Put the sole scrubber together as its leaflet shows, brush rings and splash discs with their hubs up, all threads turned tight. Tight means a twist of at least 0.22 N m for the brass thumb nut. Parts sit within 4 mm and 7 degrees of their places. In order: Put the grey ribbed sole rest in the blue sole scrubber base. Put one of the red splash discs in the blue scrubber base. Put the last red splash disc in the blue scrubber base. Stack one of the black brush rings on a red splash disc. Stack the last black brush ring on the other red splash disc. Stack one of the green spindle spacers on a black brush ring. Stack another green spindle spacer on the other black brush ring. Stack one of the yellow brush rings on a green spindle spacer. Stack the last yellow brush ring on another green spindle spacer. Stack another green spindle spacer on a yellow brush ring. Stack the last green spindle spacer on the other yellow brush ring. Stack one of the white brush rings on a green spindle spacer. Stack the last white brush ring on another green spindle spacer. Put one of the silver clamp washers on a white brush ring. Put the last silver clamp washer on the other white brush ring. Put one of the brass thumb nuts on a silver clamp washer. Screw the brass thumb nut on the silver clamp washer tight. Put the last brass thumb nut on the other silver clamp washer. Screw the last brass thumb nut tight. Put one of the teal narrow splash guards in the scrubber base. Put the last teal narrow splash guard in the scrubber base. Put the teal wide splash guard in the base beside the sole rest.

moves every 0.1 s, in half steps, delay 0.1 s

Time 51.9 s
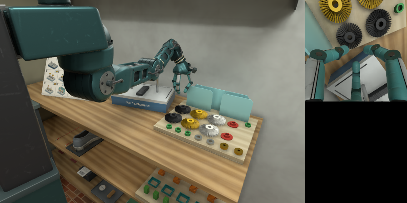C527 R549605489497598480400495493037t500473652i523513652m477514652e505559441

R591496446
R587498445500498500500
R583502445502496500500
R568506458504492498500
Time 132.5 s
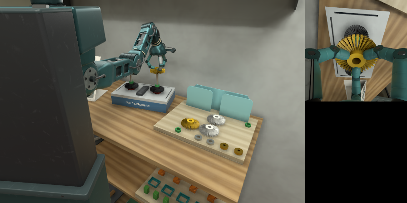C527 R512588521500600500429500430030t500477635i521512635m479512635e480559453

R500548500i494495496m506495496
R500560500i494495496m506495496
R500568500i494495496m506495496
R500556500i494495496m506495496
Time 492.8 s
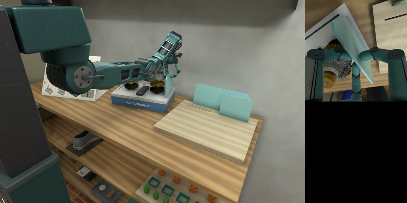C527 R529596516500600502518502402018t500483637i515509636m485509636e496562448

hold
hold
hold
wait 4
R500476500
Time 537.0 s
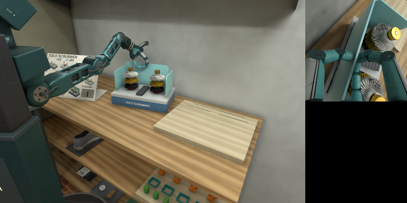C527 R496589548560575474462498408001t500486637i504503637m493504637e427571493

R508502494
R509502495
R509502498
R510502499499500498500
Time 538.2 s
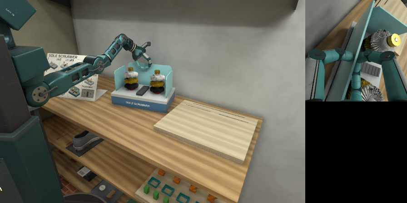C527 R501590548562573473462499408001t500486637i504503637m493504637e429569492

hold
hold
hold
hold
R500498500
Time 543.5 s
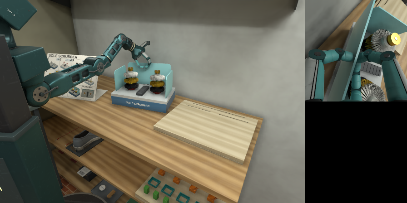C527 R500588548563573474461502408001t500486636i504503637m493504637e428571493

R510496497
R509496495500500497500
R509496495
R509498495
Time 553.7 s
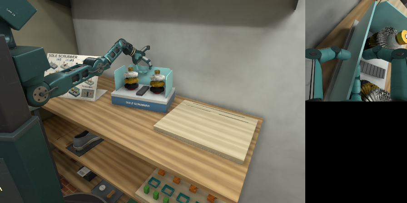C527 R501596549565570471461499408026t500479636i519511636m481511637e427572493

R499500498
R499500496
R498500494
R498500494
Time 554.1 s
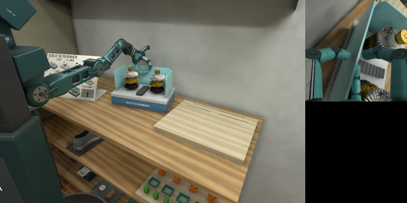C527 R500595549565570471461499408026t500479636i519511636m481511637e427575493

R499500496
hold
hold
hold
R500478500
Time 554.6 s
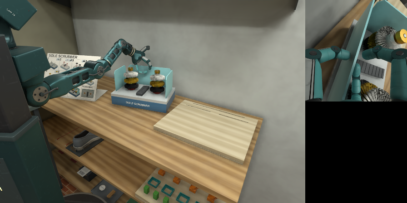C527 R500596548565570471461499408026t500479636i519511636m481511637e427576493

R500454500
R499438493
R497434481t500497500i502501500m497502500
R495434463t500491500i507504500m493504500
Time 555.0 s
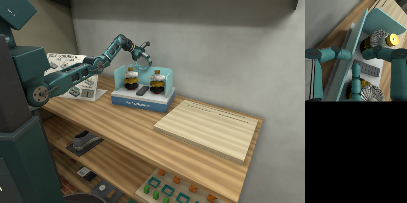C527 R500585547565570471461499408026t500479636i519511636m481511637e427568493

R493440446t500488501i510506501m490506501
R494442431i508505501
R495436423t500495501
R494436421t500499501
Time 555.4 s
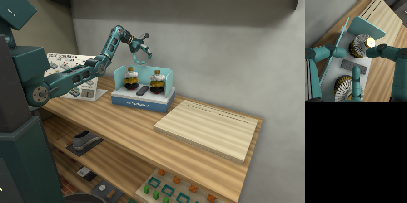C527 R499572535565570472461499408048t500467637i528516637m472516637e430575491

R494440424
R495452439
R497464456
R498478476
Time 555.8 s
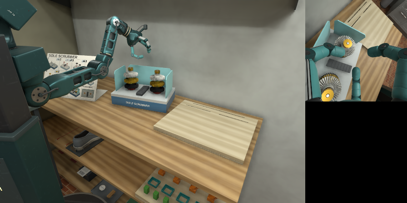C527 R497560520565570472461499408049t500467638i529517637m471517638e434574489

R499492490
hold
R500502500500500500500
hold
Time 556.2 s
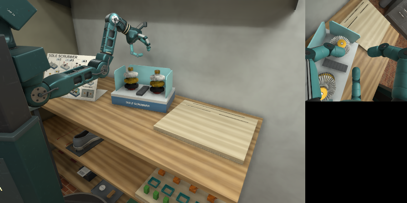C527 R497558518565570472461499408049t500467638i529517637m471517638e434574489

hold
hold
hold
hold
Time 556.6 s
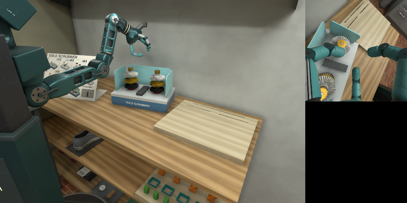C527 R497558518565570472461499408049t500467638i529517637m471517638e434574489

hold
hold
hold
hold
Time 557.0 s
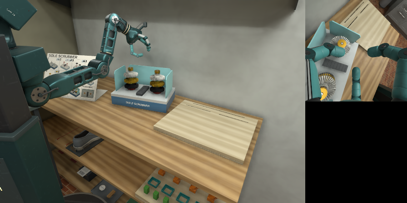C527 R497558518565570472461499408049t500467638i529517637m471517638e434574489

done
